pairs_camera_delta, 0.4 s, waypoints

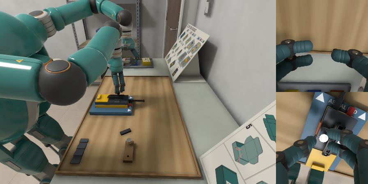R -89 -17 654, 2 84 54, 39 49 -78, 16, tips 0 -17 145, 12 16 146, -12 16 147. L -58 -151 825, 1 84 54, -100 -1 4, 25, tips 0 21 129, 12 -20 131, -12 -20 130. Base. Camera 430, -2 -84 -54

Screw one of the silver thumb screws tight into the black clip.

R: position x=-2 y=+0 z=-2 rotation rx=-0.8 ry=-42.3 rz=-26.9 grip=+1 thumb thumb_x=+0 thumb_y=-1 thumb_z=+0 index index_x=+0 index_y=+1 index_z=+0 middle middle_x=+0 middle_y=+0 middle_z=+0 | L: position x=+0 y=+0 z=+0 grip=+1 thumb thumb_x=+0 thumb_y=+0 thumb_z=+0 index index_x=+0 index_y=+0 index_z=+0 middle middle_x=+0 middle_y=+0 middle_z=+0 | base forward=+0 left=+0 turn_left=+0.0
